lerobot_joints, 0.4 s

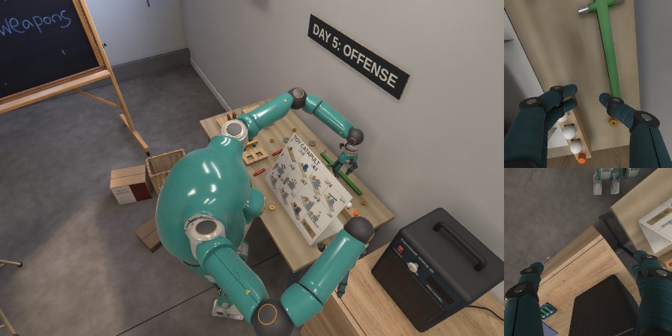R joints 107 74 -68 102 109 -100 -36, 453 -239 299, 0 0 -100, 0 100 0, 126, tips 0 -75 146, 12 74 147, -12 74 147. L joints 100 70 -98 81 -75 71 47, 544 337 100, 0 -1 -100, 95 30 -1, 31, tips 0 25 145, 12 -23 147, -12 -23 147. Torso joints 462. Base. Camera 244 -655 1204, -9 66 -75, 99 13 -1
{"right_j1.pos": 106.5, "right_j2.pos": 74.4, "right_j3.pos": -68.0, "right_j4.pos": 102.4, "right_j5.pos": 108.7, "right_j6.pos": -100.4, "right_j7.pos": -35.6, "right_grip.pos": 100, "right_thumb_x.pos": 0.0, "right_thumb_y.pos": -74.9, "right_thumb_z.pos": 145.6, "right_index_x.pos": 11.5, "right_index_y.pos": 73.7, "right_index_z.pos": 146.7, "right_middle_x.pos": -11.5, "right_middle_y.pos": 73.7, "right_middle_z.pos": 146.7, "left_j1.pos": 100.2, "left_j2.pos": 69.5, "left_j3.pos": -98.2, "left_j4.pos": 81.3, "left_j5.pos": -74.7, "left_j6.pos": 70.8, "left_j7.pos": 46.5, "left_grip.pos": 25, "left_thumb_x.pos": 0.0, "left_thumb_y.pos": 24.9, "left_thumb_z.pos": 145.2, "left_index_x.pos": 11.5, "left_index_y.pos": -23.2, "left_index_z.pos": 146.8, "left_middle_x.pos": -11.5, "left_middle_y.pos": -23.4, "left_middle_z.pos": 146.5, "t1.pos": 462.1, "forward.pos": 0.0, "left.pos": 0.0, "turn_left.pos": 0.0}

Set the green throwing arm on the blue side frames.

{"right_j1.pos": 106.5, "right_j2.pos": 74.3, "right_j3.pos": -68.1, "right_j4.pos": 102.4, "right_j5.pos": 108.7, "right_j6.pos": -100.4, "right_j7.pos": -35.6, "right_grip.pos": 100, "right_thumb_x.pos": 0.0, "right_thumb_y.pos": -74.9, "right_thumb_z.pos": 145.6, "right_index_x.pos": 11.5, "right_index_y.pos": 73.6, "right_index_z.pos": 146.8, "right_middle_x.pos": -11.5, "right_middle_y.pos": 73.6, "right_middle_z.pos": 146.8, "left_j1.pos": 99.0, "left_j2.pos": 72.9, "left_j3.pos": -97.6, "left_j4.pos": 84.2, "left_j5.pos": -75.3, "left_j6.pos": 70.4, "left_j7.pos": 7.7, "left_grip.pos": 25, "left_thumb_x.pos": 0.0, "left_thumb_y.pos": 25.0, "left_thumb_z.pos": 145.2, "left_index_x.pos": 11.5, "left_index_y.pos": -23.1, "left_index_z.pos": 146.7, "left_middle_x.pos": -11.5, "left_middle_y.pos": -23.5, "left_middle_z.pos": 146.5, "t1.pos": 462.3, "forward.pos": 0.1, "left.pos": 0.0, "turn_left.pos": 0.0}
